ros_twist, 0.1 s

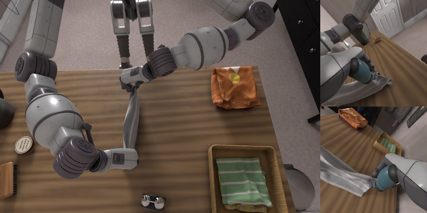R 847 59 932, -1 -15 -99, 1 99 -15, 0, tips 22 44 154, 30 60 154, 7 58 153. L 516 68 932, -1 -14 -99, 0 99 -14, 0, tips 23 -50 153, 27 -69 153, 7 -61 155. Base. Camera 938 231 1641, -41 -5 -91, 1 100 -6

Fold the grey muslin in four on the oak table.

right_twist: {linear: {x: 0.004, y: 0.082, z: -0.058}, angular: {x: -0.12, y: 0.00, z: 0.01}}
right_gripper: {position: 0.000}
right_thumb: {thumb_x: 0.000, thumb_y: 0.000, thumb_z: 0.000}
right_index: {index_x: 0.000, index_y: 0.000, index_z: 0.000}
right_middle: {middle_x: 0.000, middle_y: 0.000, middle_z: 0.000}
left_twist: {linear: {x: 0.001, y: 0.082, z: -0.056}, angular: {x: -0.14, y: 0.03, z: 0.00}}
left_gripper: {position: 0.000}
left_thumb: {thumb_x: 0.000, thumb_y: 0.000, thumb_z: 0.000}
left_index: {index_x: 0.000, index_y: 0.000, index_z: 0.000}
left_middle: {middle_x: 0.000, middle_y: 0.000, middle_z: 0.000}
cmd_vel: {linear: {x: 0.000, y: 0.000}, angular: {z: 0.00}}
